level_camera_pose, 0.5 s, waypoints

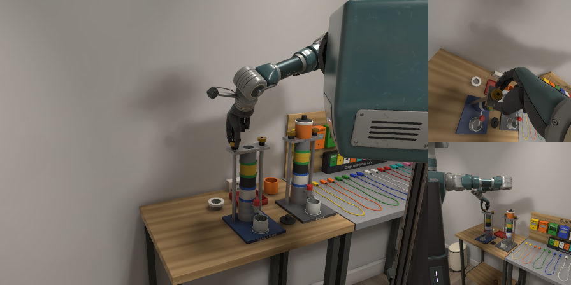R 63 297 997, 0 100 -1, -19 1 98, 32, tips 15 24 124, 24 70 125, 7 70 125, -10 41 66, -21 39 59. Base. Camera 595, 0 29 96, 100 1 0
R516574499500600499481501598032t500500500i500500500m500500500r500500500l500500500 B500500500

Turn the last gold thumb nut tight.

R516574499501600499407501537032
